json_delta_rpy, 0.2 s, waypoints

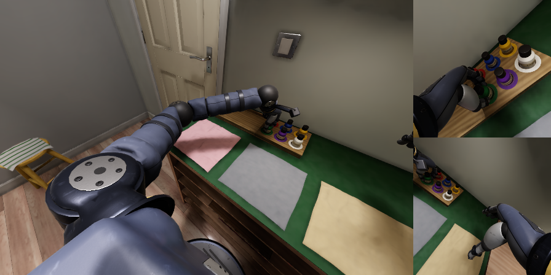R 520 -150 256, 0 0 -100, 100 10 0, 96, tips 15 -12 123, 21 106 124, 4 106 125, -13 107 122, -28 104 102. L 677 168 53, 0 0 -100, -99 10 0, 26, tips 15 -25 124, 24 -65 125, 6 -66 125, -10 -43 56, -22 -42 51. Base. Camera 110 54 488, 52 47 -72, 67 -74 0

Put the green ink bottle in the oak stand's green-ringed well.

{"right": {"position": {"x": -0.1, "y": 0.1, "z": 0.0}}, "left": {"position": {"x": -0.1, "y": 0.3, "z": -0.2}, "grip": 0.25, "thumb": {"thumb_x": 0.5, "thumb_y": 0.7, "thumb_z": 0.0}, "index": {"index_x": 0.0, "index_y": -0.5, "index_z": 0.0}, "ring": {"ring_x": -0.2, "ring_y": 0.5, "ring_z": -0.2}, "little": {"little_x": 0.4, "little_y": 0.0, "little_z": -0.1}}}
